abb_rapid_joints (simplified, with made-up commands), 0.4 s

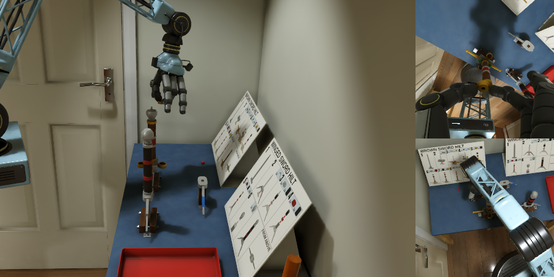R joints -17 23 -14 99 2 72 84, 645 49 319, -22 -7 -97, 14 -99 4, 20, tips 0 -26 158, 30 97 175, 0 18 160, -30 97 175. Torso joints 448. Camera 113 -1361 791, 42 82 -37, 90 -44 4
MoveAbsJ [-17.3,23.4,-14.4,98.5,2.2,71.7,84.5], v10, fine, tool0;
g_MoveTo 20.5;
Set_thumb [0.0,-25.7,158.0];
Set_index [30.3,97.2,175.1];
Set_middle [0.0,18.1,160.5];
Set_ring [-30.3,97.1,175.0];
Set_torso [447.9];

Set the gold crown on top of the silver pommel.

MoveAbsJ [-17.3,18.3,-15.2,104.9,0.8,71.1,83.9], v150, fine, tool0;
g_MoveTo 5.7;
Set_thumb [0.0,-20.9,156.0];
Set_index [30.3,94.6,176.5];
Set_middle [0.0,11.0,157.3];
Set_ring [-30.3,95.3,176.5];
